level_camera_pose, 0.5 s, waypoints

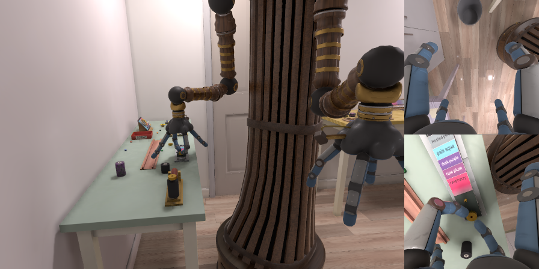R -120 407 1123, 0 100 0, 49 0 -87, 25, tips 0 -23 163, 140 0 163, 0 22 163, -141 0 162. L 353 299 494, 0 100 0, -74 0 67, 195, tips 0 110 179, 110 0 179, 0 -110 179, -110 0 179. Base. Camera 445, -1 27 96, 100 4 0
R470602531500600500549500413025t500500500i500500500m500500500r500500500 L588575374500600500426500567195t500500500i500500500m500500500r500500500 B500500500

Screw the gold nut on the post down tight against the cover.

R470602531500600500583500444025i503500497m500500501r497500497
